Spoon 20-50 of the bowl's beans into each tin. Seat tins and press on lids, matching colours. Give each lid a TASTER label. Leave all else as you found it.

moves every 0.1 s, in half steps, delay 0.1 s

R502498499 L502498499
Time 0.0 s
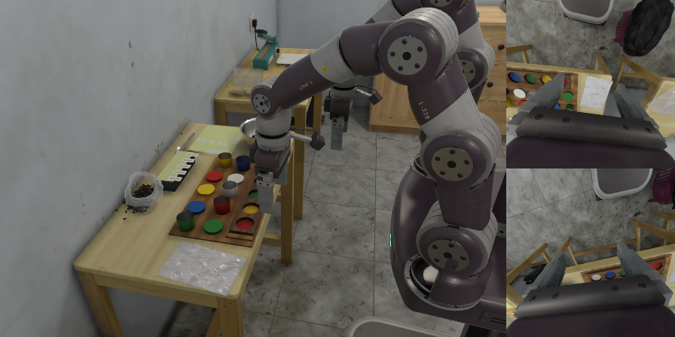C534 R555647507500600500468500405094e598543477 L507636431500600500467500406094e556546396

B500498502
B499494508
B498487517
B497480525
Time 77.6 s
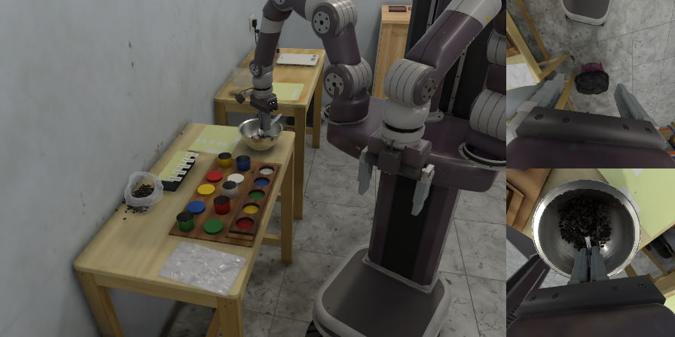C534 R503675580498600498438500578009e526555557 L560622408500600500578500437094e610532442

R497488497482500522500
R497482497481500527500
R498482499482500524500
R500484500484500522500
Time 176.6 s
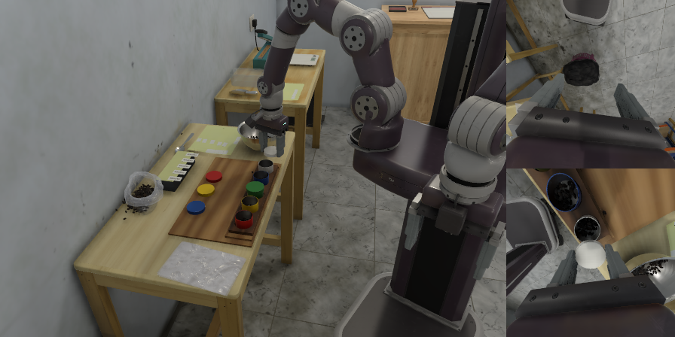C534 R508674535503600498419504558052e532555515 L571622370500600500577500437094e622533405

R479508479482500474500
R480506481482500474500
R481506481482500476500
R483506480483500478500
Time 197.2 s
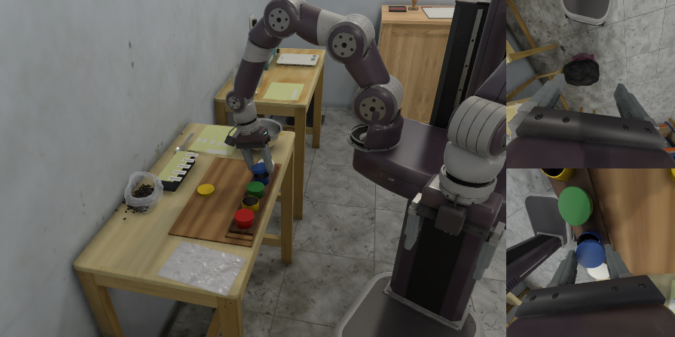C534 R498676514530595487414532539053e515562506 L570622370500600500577500437094e622533405

R499512496491500484500
R506508498496500495500
R511504496502500506500
R511502496508500519500
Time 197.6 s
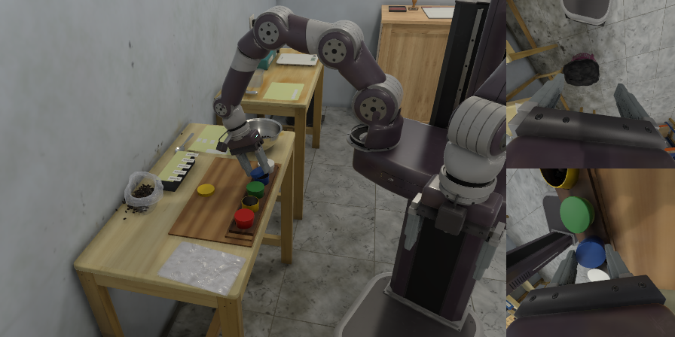C534 R498678513536592484416539538053e513566507 L570622371500600500577500437094e622533405

R508504498513500529500
R506504498514500533500
R506504498514500533500
R504506499513500529500
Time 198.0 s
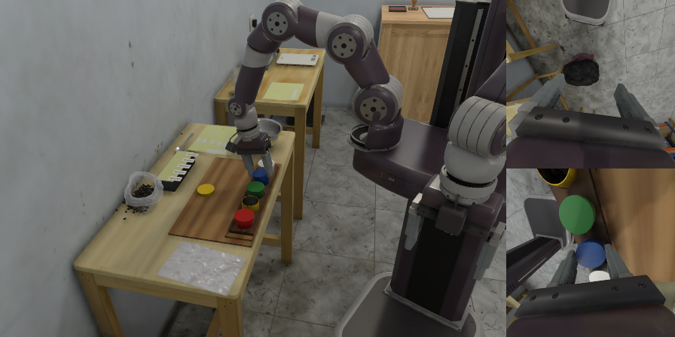C534 R500679512512599494409513540053e520559504 L571622370500600500577500437094e622533405

R504508499511500524500
R502504499507500515500
hold
hold
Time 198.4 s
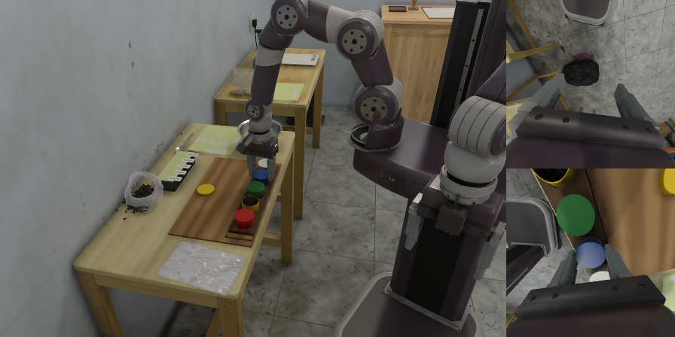C534 R500680512499600500409499541053e523557503 L571622370500600500577500437094e621533405

R502502499499500498510
hold
hold
R502484499
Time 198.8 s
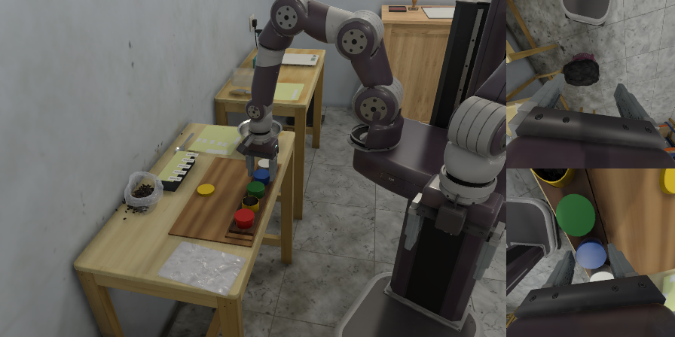C534 R500681512500600500409500541063e522557503 L570622370500600500577500437094e621533405

R504470499
R504472499
R500484500500500500466
R500500500
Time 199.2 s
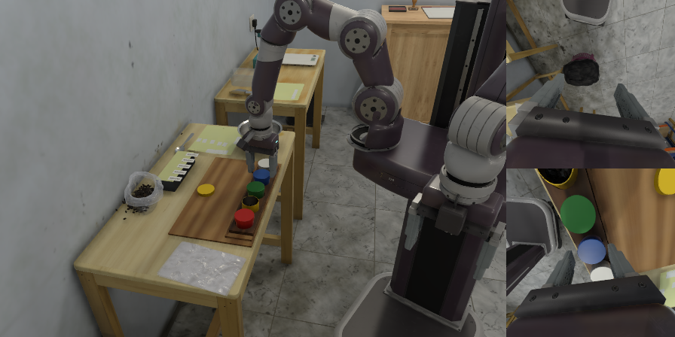C534 R500676512500600500409500541048e525554502 L571622370500600500577500437094e622533405

R502510499
R502518501
R502520501
R502522499
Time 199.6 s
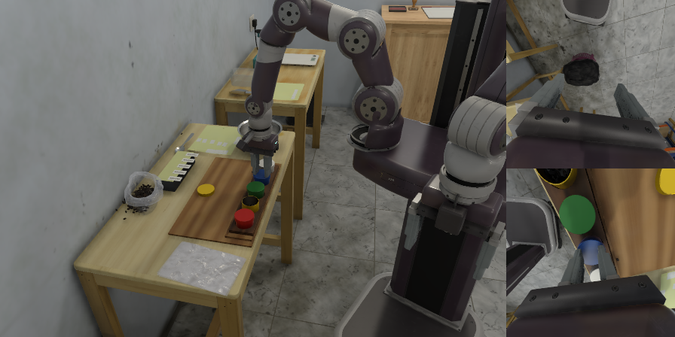C534 R500678512500600500409501541029e523556503 L571622370500600500577500437094e621533405

R502528499
R502530499
hold
hold
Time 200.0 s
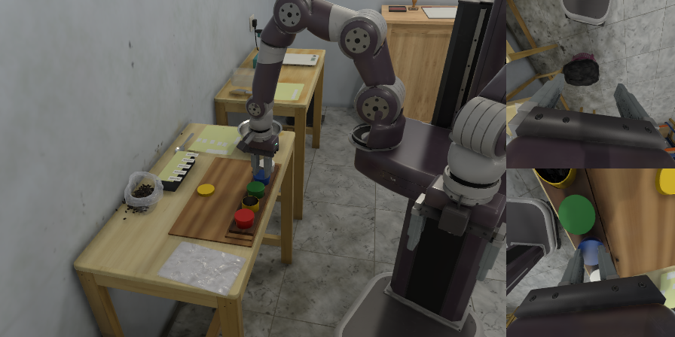C534 R500678512499600500409499541029e523556503 L571623370499600500577501437094e621533404

R502514499
R500498500
R489484499
R470472497501500502540
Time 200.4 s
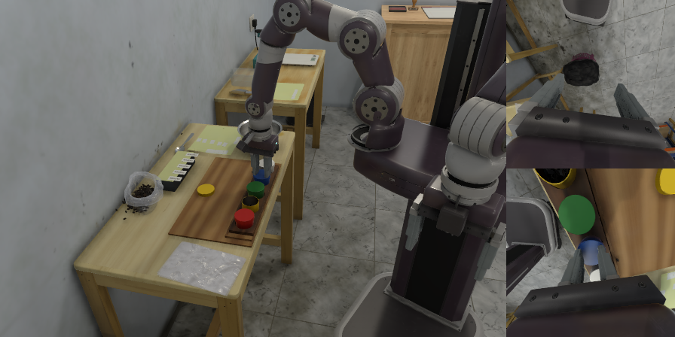C534 R499678512501600500409501541029e524555502 L570623371500600500577500437094e622534405

R444478494
R422492492500500500500
R412500492
R408500493
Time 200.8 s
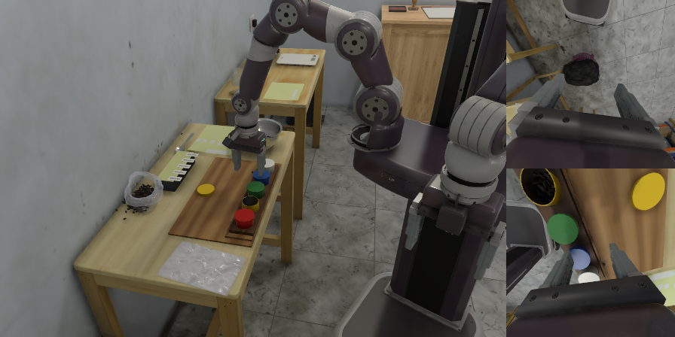C534 R483675511501600500409501541069e518558499 L570622370500600500577500437094e622533405

R408500493
R412500493
R419498494
R427498495
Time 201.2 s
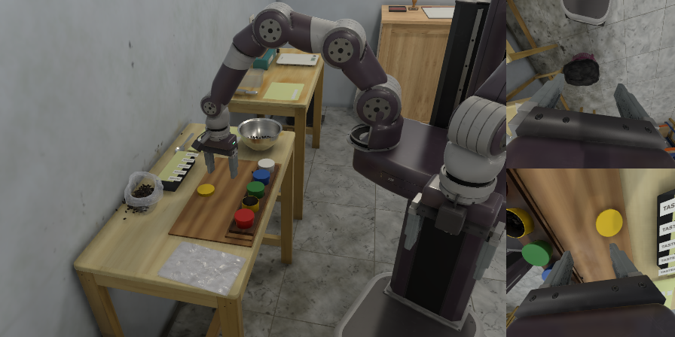C534 R466675509501600500409501541069e509566498 L570622370500600500577500437094e622533405

R457498496
R485498498
hold
hold
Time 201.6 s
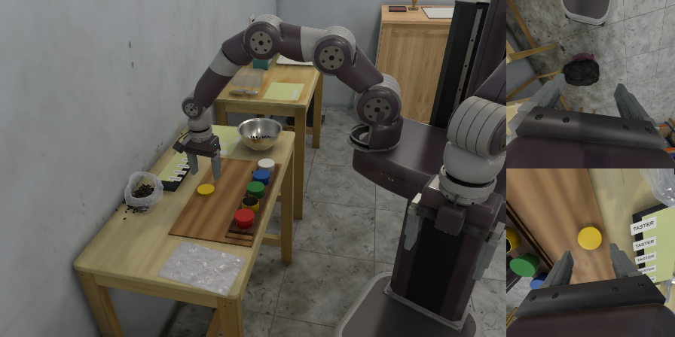C534 R457675509501600500409501541069e506569497 L570622370500600500577500437094e622533405

hold
hold
R500514494
R498532488
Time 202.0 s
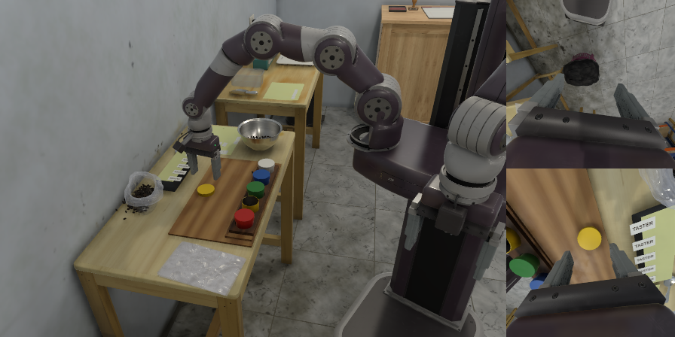C534 R457678508500600500409500541069e506570497 L571622370500600500577500437094e622533405

R498540488
R500540492
R501538496
R502534499
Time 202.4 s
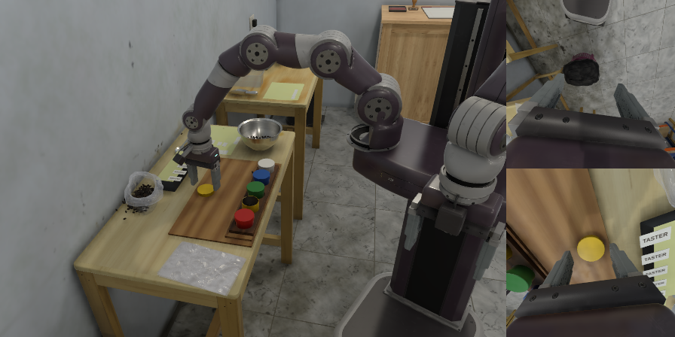C534 R457686506500600500409500541069e503576497 L570622370500600500577500437094e622533405

R502520499
hold
hold
R502498501500500500460
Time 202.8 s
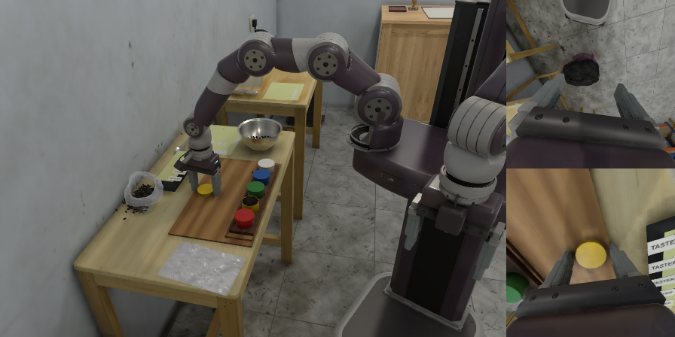C534 R457689506500600500409500541069e502578497 L570622370500600500577500437094e622533405

R502498501500500500460
R502498501500500500460
R502498499500500500490
R502498499500500500490
R502498499501500502490
hold
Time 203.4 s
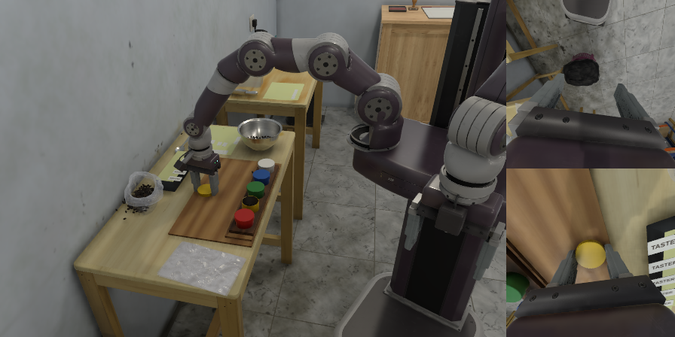C534 R457689506500600500409500541052e502578497 L570622370500600500577500437094e622533405

hold
hold
hold
R502468501
R506440498500498500500
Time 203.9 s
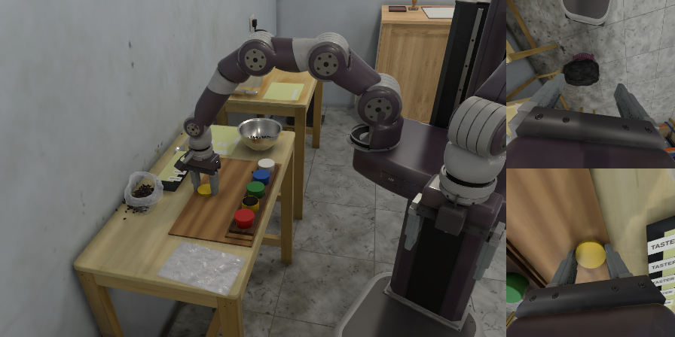C534 R457686506500600500409500541052e503577497 L570623370500600500577500437094e622533405

R524424490500492500500
R548428479499484498500
R571456466499476498500
R589486456499470498500
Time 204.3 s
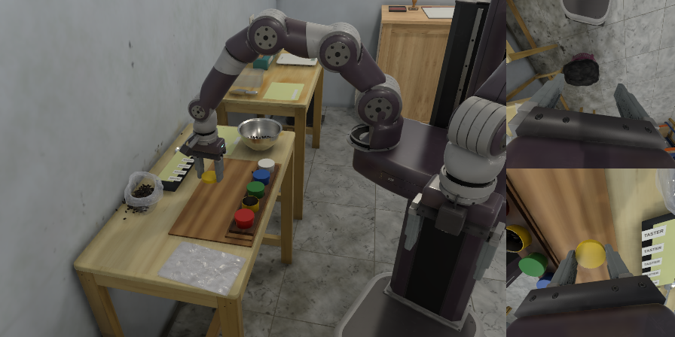C534 R466673502499600500405499530052e510562493 L571622370500600500577500437094e622533405

R597498454499468498500
R597500454499468498500
R588500458499470498500
R577500464499474498500
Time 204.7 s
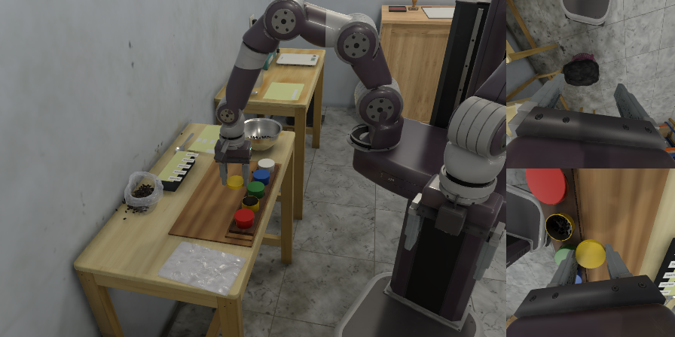C534 R487673491500600500400500505052e519554488 L571622370500600500577500437094e621533405

R547500477498484499500
R519500492
hold
hold
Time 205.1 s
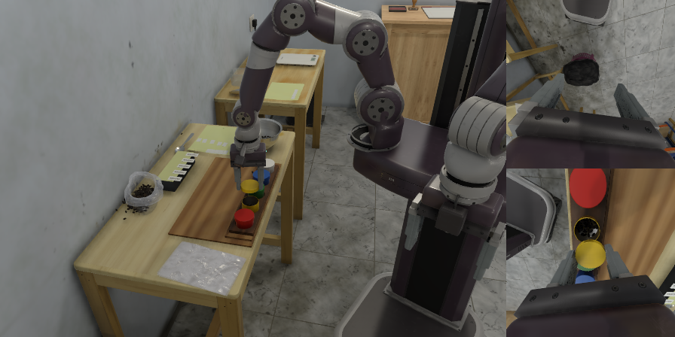C534 R491674489500600499400500500052e521553487 L570622370500600500577500437094e621533405

hold
hold
R500502487500500487500
R499504475501500475500
R496506472501500470500
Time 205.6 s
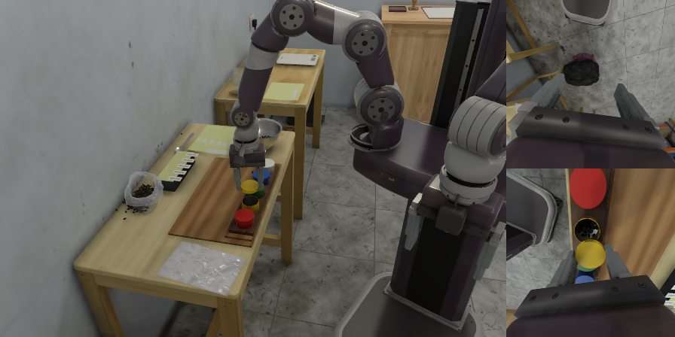C534 R491674487510600500400510500052e518555485 L571622370500600500577500437094e622533405

R496506472499500471500
R498506473499500469500
R499506475499500471500
R500508485499500475500
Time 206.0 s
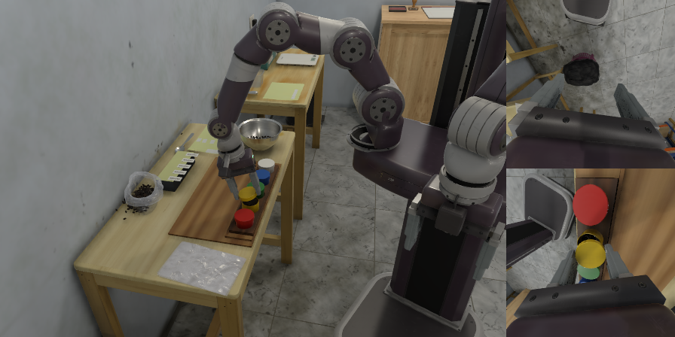C534 R490676481532595500405532500052e509563481 L570622370500600500577500437094e622533405

R503510495499500482500
R506506500500500494500
R511504501500500506500
R511502501500500521500
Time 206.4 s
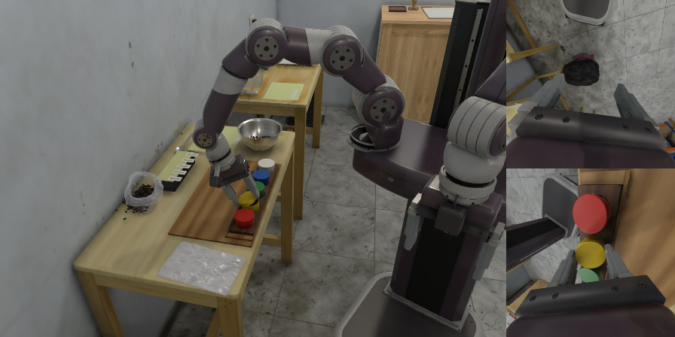C534 R490678480538593500407538500052e507566481 L570622370500600500577500437094e622533405

R511504501500500534500
R508504500501500537500
R504504501500500535500
R502506499499500532500
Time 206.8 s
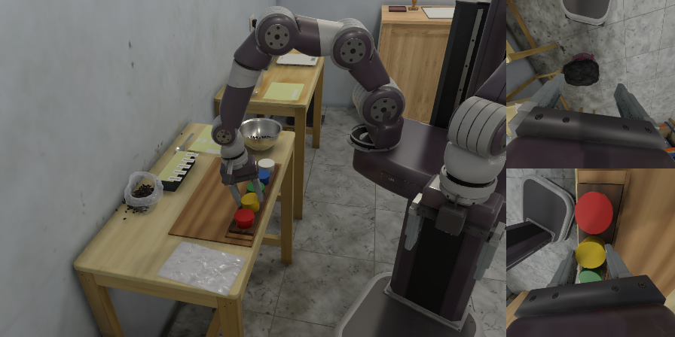C534 R492679480513599500401513500052e514559481 L571622370500600500577500437094e621533405

R502506499500500527500
R502504501501500516500
hold
hold
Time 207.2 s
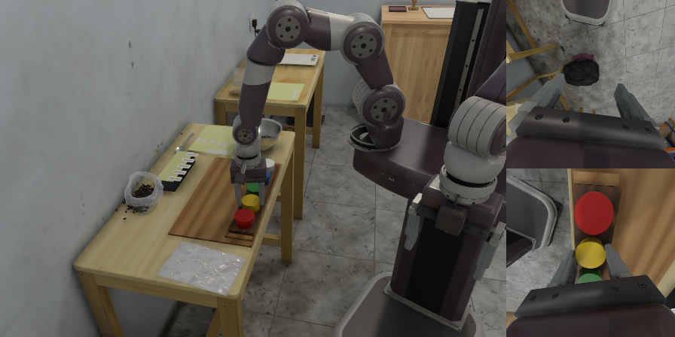C534 R492680480500600500400500500052e517557481 L571622370500600500577500437094e621533405

hold
R502500499500500500510
hold
hold
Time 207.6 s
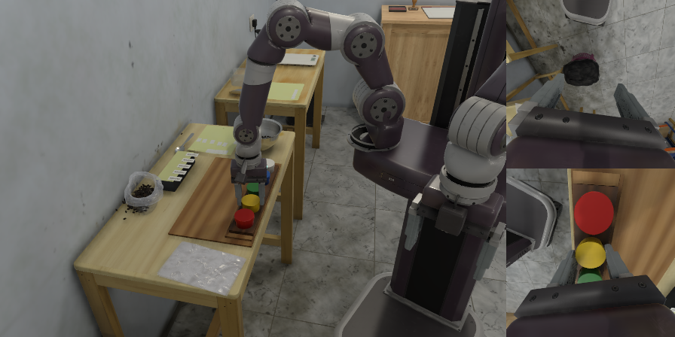C534 R492680480500600500400500500062e517558481 L570623370500600500577500437094e621533405

hold
R502490501
R504476501
R504470499
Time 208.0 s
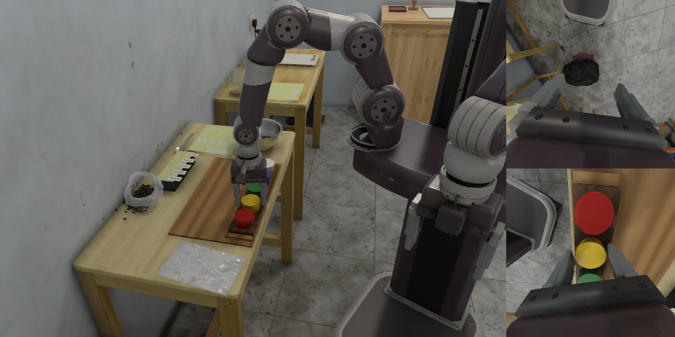C534 R492679480500600500400500500062e518556481 L570622370500600500577500437094e621533405

R502478499
R502492499500500500466
R502506499
R502516501
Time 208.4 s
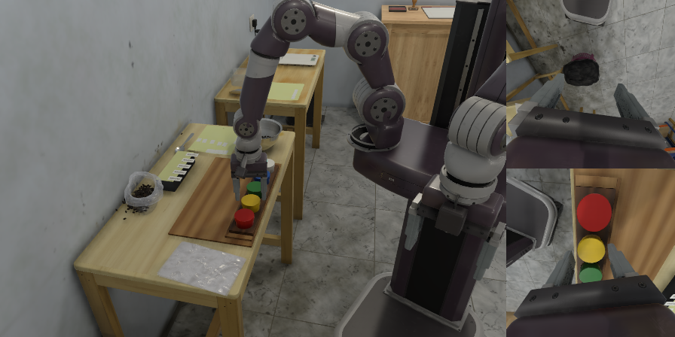C534 R492676480500600500400500500039e519555481 L571622370500600500577500437094e621533405

R502520501
R502520499
R502526499
R502530499
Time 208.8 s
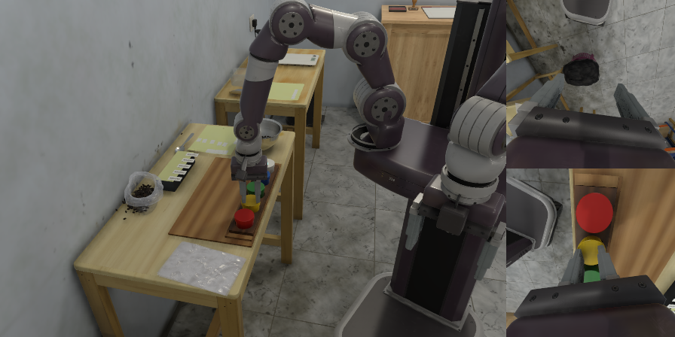C534 R492678480499600500400499500028e518556481 L571622370499600500577501437094e621533405

hold
hold
hold
R502504501
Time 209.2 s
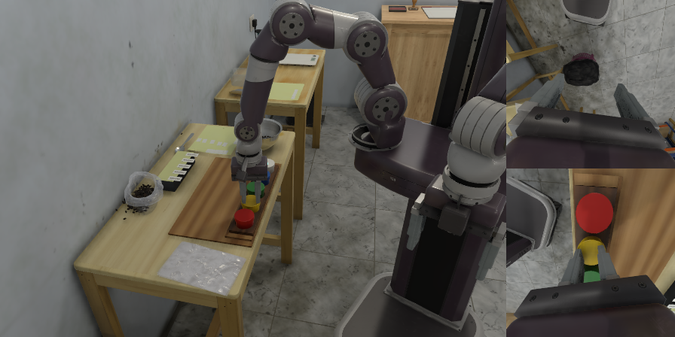C534 R492678480499600500400499500028e518556481 L571623370499600500577501437094e621533404

R499480504500502500492
R489466524499508511500
R478464551501514523500
R468480573503522530500
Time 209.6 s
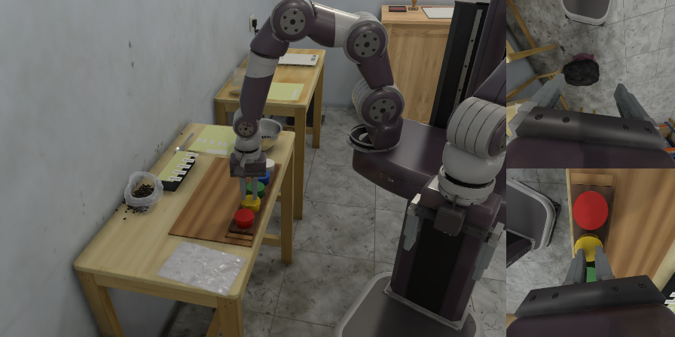C534 R490674484494600500400494504020e522552484 L570623370500600500577500437094e621533405

R458494588505528536500e494498548 Le500502500
R453502594508528539500e488506550
R453502598510524541500e494518550
R456500601512522540500e498526549
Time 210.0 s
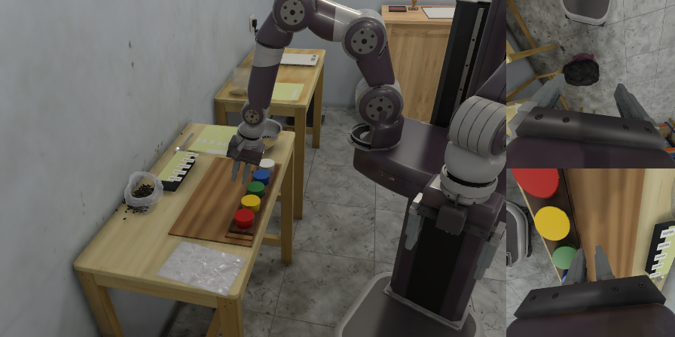C534 R480673502469595507408468522020e522553494 L570622370500600500577500437094e621533405

R457498599514522540500e495530545
R457498597514522540500
R457498599516520539500
R457496599518518538500
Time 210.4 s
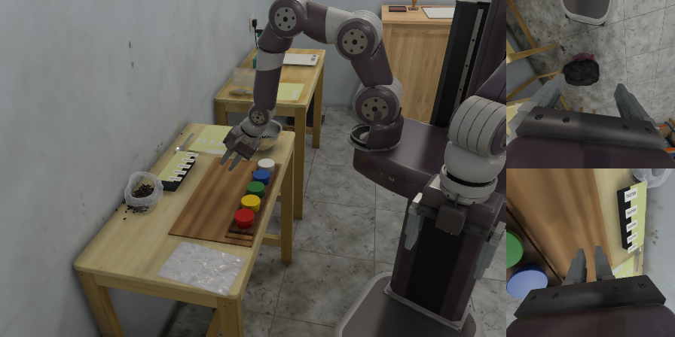C534 R469673527443579524428438532020e520561505 L570622370500600500577500437094e622533405

R457496593520514538500
R458502574518500538500
R457508551516484537500
R459512529515472535500
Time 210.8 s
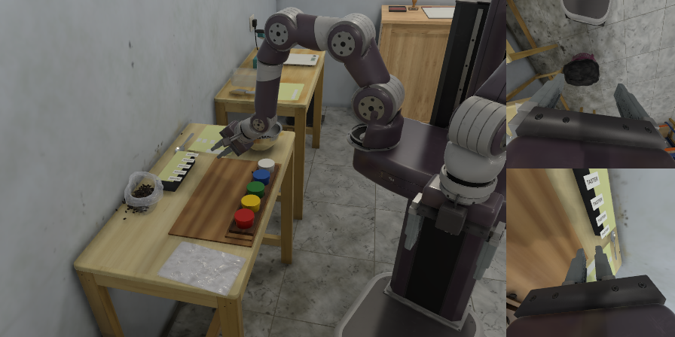C534 R459674543424557532448418523020e519574515 L570622370500600500577500437094e622533405

R466514512514466531500
R482508503508476520500
R496502499503490510500
hold
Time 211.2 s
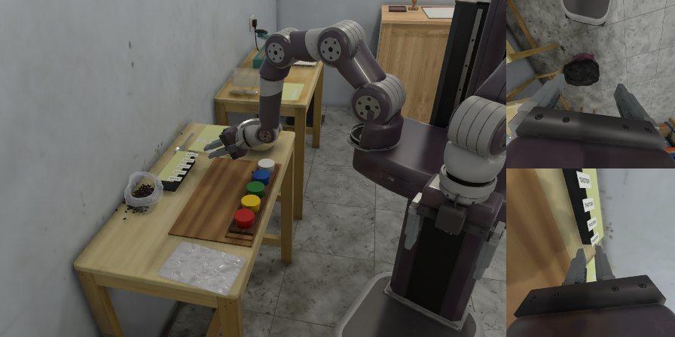C534 R454676545412543522458410510020e519584522 L570622371500600500577500437094e622533405

hold
hold
hold
hold
hold
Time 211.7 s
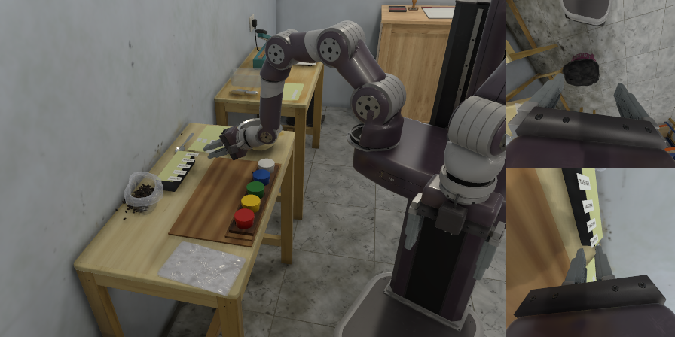C534 R454676545412542522459409510020e519585522 L571622370500600500577500437094e622533405

R501498498
hold
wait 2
R486504502
R470512503
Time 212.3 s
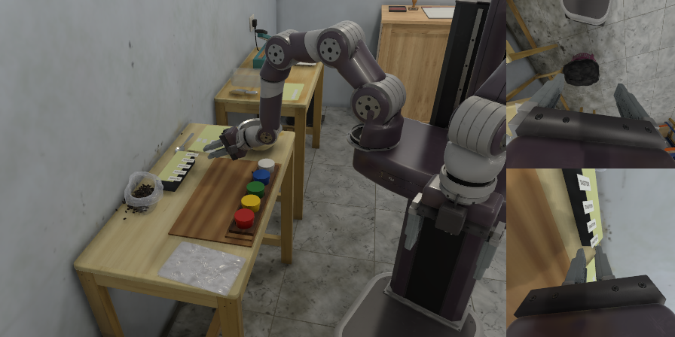C534 R453677545412542522459409510020e519585522 L571622370500600500577500437094e622533405

R464512505
R466508506
R470502505
R475496506
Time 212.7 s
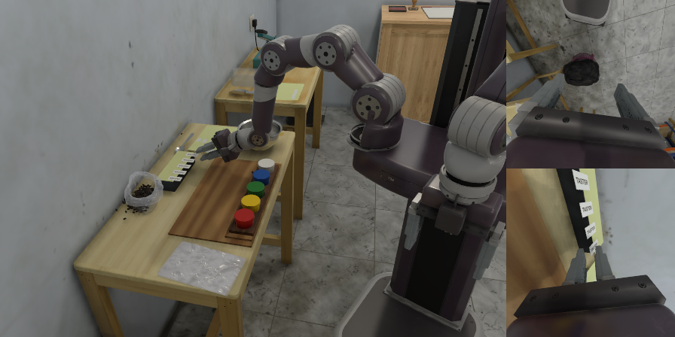C534 R445679546412542522459409510020e515589521 L570622370500600500577500437094e622533405

R486498502
R494496502
hold
hold
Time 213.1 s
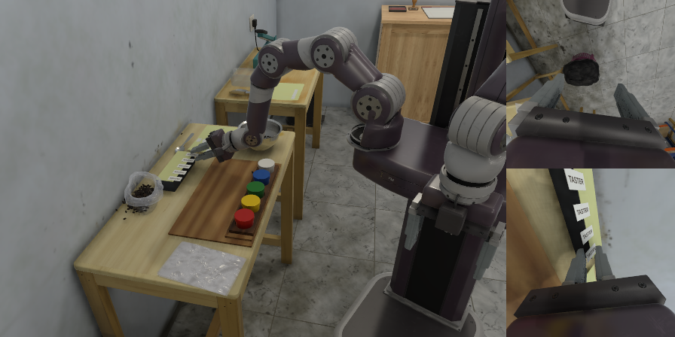C534 R443679546412542522459409510020e514590521 L571622370500600500577500437094e622533405

R502498499500500500480
hold
hold
hold
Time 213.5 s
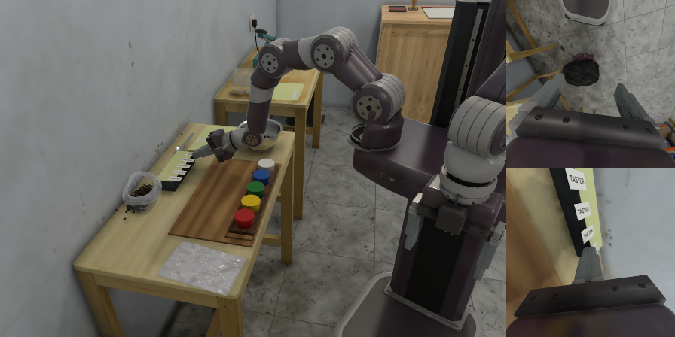C534 R443679546412542522459409510000e514590521 L571622370500600500577500437094e622533405

hold
hold
R504492499
R504486499
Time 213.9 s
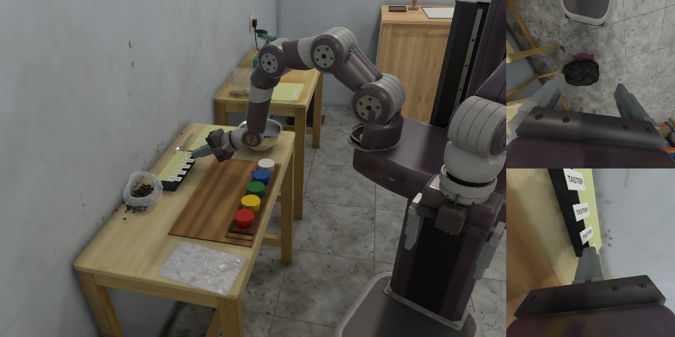C534 R443679546412542522459409510000e514589521 L570622370500600500577500437094e622533405

R504480499
R506476498
R520466496499502498500
R539458490497506497500
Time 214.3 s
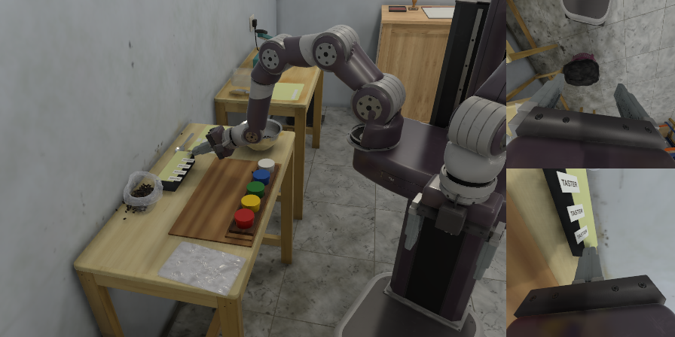C534 R445674546413543522458410511000e516584520 L570622370500600500577500437094e622533405

R563468481496510495500
R584484472495514491500
R594492471495516489500
R596494471495516489500
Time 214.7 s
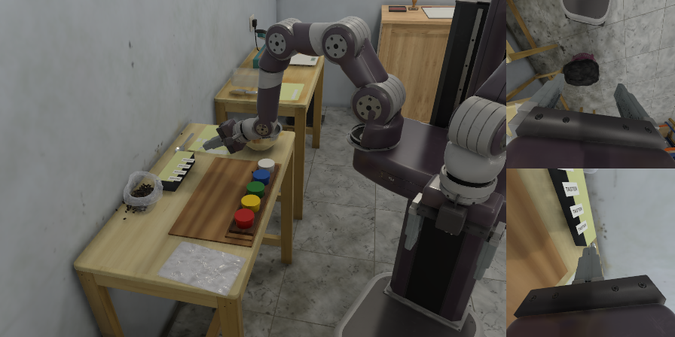C534 R459669542417548528455412517000e522573516 L571622370500600500577500437094e622533405

R596496471495518489500
R596496471496518489500
R597496468496516489500
R597496468495516489500
